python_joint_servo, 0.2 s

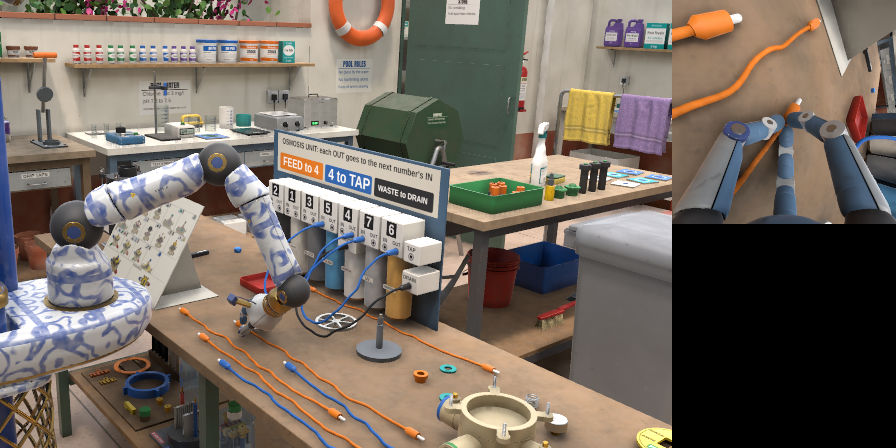R joints 27 60 -18 96 52 80 -108, 423 -113 15, 0 79 -61, 87 30 39, 5, tips 0 -8 146, 11 6 147, -8 8 147. Torso joints 517. Base. Camera -475 -1553 741, 61 75 -26, 78 -62 4
arm.servo_j([0.473, 1.047, -0.314, 1.677, 0.911, 1.391, -1.882])
arm.gripper.move(0.005)
arm.move_thumb(0.000, -0.008, 0.146)
arm.move_index(0.011, 0.006, 0.147)
arm.move_middle(-0.008, 0.008, 0.147)
torso.move(0.517)
base.move(0.000, 0.000, 0.000)

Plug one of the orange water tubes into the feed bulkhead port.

arm.servo_j([0.468, 1.018, -0.315, 1.696, 0.906, 1.391, -1.875])
arm.gripper.move(0.000)
arm.move_thumb(0.000, -0.004, 0.144)
arm.move_index(0.001, 0.001, 0.143)
arm.move_middle(-0.002, 0.001, 0.143)
